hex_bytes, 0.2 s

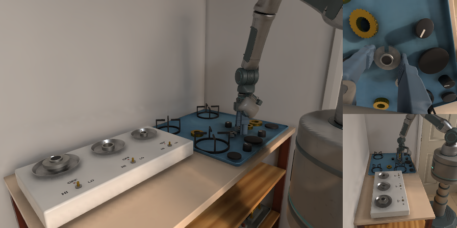R 315 368 935, 0 100 -3, 0 -3 -100, 57. Base. Camera 387, -1 28 96, 100 3 0

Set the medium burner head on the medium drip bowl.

7FA8047D38018097F365D800800800
